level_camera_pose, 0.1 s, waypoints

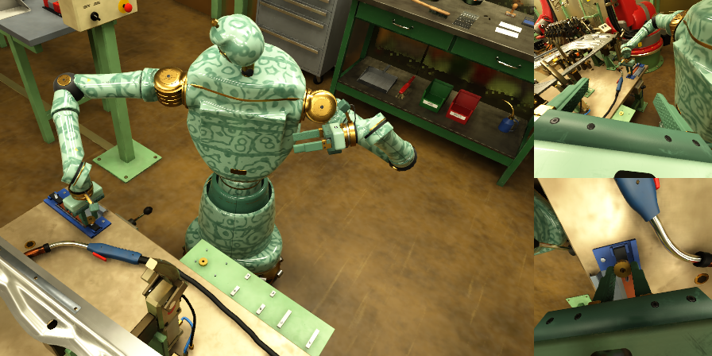R -466 1091 850, -1 100 0, -58 -1 -81, 27. L 160 694 847, -96 29 -3, 10 41 91, 110. Base. Camera 1824, 8 70 71, 99 -11 0
R383773463499600500442499419027 L540674462404529497510541591110 B500500500

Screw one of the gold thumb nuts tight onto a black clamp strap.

R384774463498600500442499419001 L540674462404529496509541591110
